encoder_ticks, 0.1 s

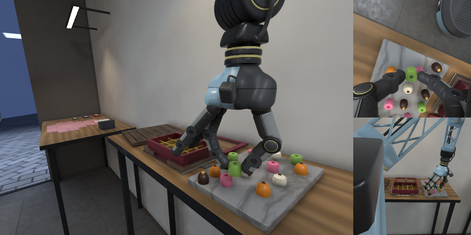R joints 72 47 32 95 -28 50 -133, 515 -528 82, -2 6 -100, -24 97 7, 21, tips 0 -25 175, 30 116 165, 0 19 178, -30 111 168. Torso joints 569. Camera 220 -690 232, 66 73 -18, 73 -68 -6
2864,2581,2407,3127,1734,2616,533,21,0,-25,175,30,116,165,0,19,178,-30,111,168,569

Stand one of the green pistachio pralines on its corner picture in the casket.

2818,2550,2391,3176,1761,2582,651,6,0,-22,175,30,116,165,0,15,177,-30,115,164,569
